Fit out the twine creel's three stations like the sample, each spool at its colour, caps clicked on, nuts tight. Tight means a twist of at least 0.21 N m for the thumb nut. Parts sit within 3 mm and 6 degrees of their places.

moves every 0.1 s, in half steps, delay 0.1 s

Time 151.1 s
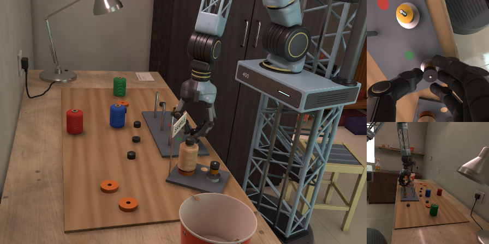C525 R525638539500600500599500485024t500479676i530515678m500526678r470515678e551463577

R499500502500540500500t500521491i500493496m500486496r500491496
R501500502500574500500t500521491i500492497m500486496
R503500503500594500500m500485495
R503500503500598500500m500484495r500497499
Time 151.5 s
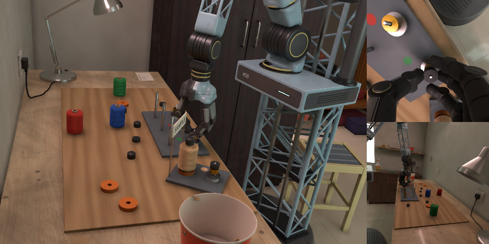C525 R525639540500600500583500444021t500482675i530508674m500526678r470507674e554462574

R504500501500600500500
R504500501500600500500
R504500499500598500500
R504500499500596500500
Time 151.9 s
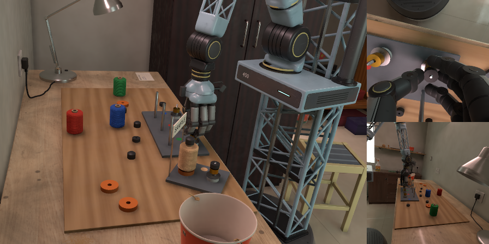C525 R525639540500600500536500407021t500483675i530507674m500526678r470505674e557462570

R502500499500582500500
R503500497500568500500
R501500496500560500500e523502475
R501500496500558500500
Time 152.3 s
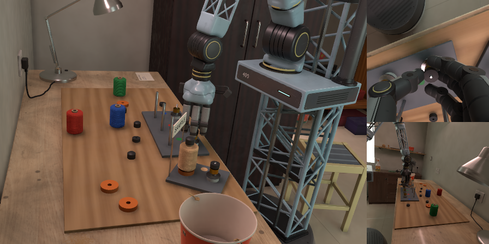C525 R526639541501600500477500403020t500483675i530507674m500526678r470505674e562462565

R501498496500556500500
R501500496500556500500t500518492
R501500496502556501500m500483495
R501498496502558501500
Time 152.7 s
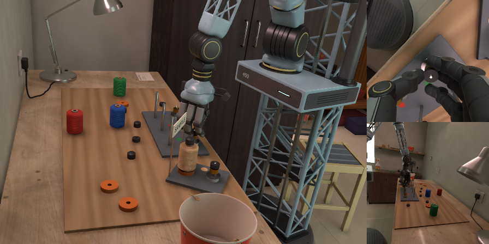C525 R527639541501600500441501419020t500483675i530507674m500526678r470505674e566462561

R499500496500558500500
R499500496500558500500
R499500496500558500500
R499500496499556502500
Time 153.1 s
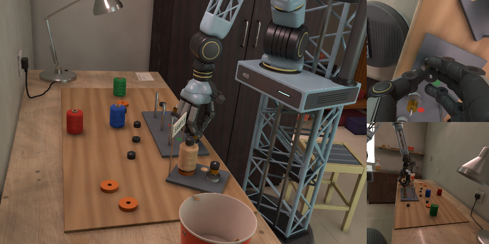C525 R527639540501600500414501448020t500483675i530507674m500526678r470505674e569463557

R497498497499544502500
R497500497500530500500
R496500499500522500500
R496498499500520500500
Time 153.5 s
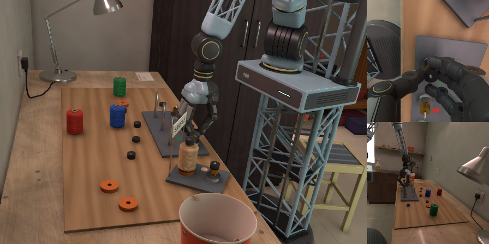C525 R527639540501600500405501470020t500483675i530507674m500526679r470505674e571463556

R497500497500520500500
R497500497500522500500
R497498497500522500500
R496500499500520500500
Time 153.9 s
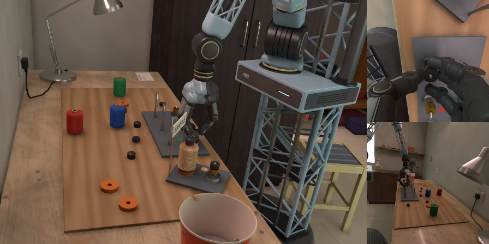C525 R527639540501600500402501481020t500483675i530507674m500527679r470505674e572463555

R496500499500520500500
R496500499500522500500
R496500499500522500500
R496500499500524500500
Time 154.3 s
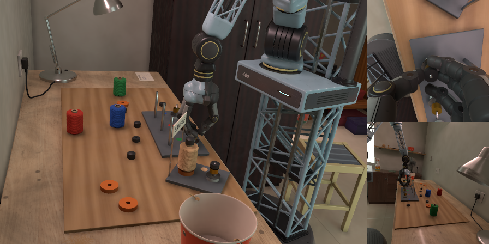C525 R527639540501600500400501496020t500483675i530507674m500527679r470505674e573464553

R496500499500536500500
R497500497500550500500
R497500497500556500500
R496500499500558500500e524508473
